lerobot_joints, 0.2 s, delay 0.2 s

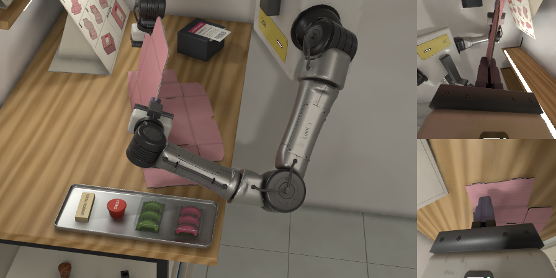R joints 96 52 -113 131 74 -73 -3, 396 -213 58, 11 -1 -99, -99 10 -11, 0. L joints 32 37 -21 97 132 -87 -82, 463 187 163, -32 -95 -6, 91 -32 26, 2. Torso joints 274. Base. Camera 779 1537 1123, -26 -75 -60, -96 29 5
{"right_j1.pos": 96.0, "right_j2.pos": 52.0, "right_j3.pos": -113.3, "right_j4.pos": 131.3, "right_j5.pos": 74.0, "right_j6.pos": -73.3, "right_j7.pos": -2.6, "right_grip.pos": 0, "left_j1.pos": 31.8, "left_j2.pos": 37.1, "left_j3.pos": -21.4, "left_j4.pos": 97.1, "left_j5.pos": 131.5, "left_j6.pos": -87.2, "left_j7.pos": -82.1, "left_grip.pos": 2, "t1.pos": 274.4, "forward.pos": 0.0, "left.pos": 0.0, "turn_left.pos": 0.0}

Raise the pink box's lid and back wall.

{"right_j1.pos": 96.0, "right_j2.pos": 52.1, "right_j3.pos": -113.4, "right_j4.pos": 131.4, "right_j5.pos": 73.9, "right_j6.pos": -73.4, "right_j7.pos": -2.6, "right_grip.pos": 0, "left_j1.pos": 36.0, "left_j2.pos": 35.4, "left_j3.pos": -26.4, "left_j4.pos": 88.9, "left_j5.pos": 136.1, "left_j6.pos": -84.9, "left_j7.pos": -61.7, "left_grip.pos": 0, "t1.pos": 274.3, "forward.pos": -0.1, "left.pos": 0.1, "turn_left.pos": 0.0}
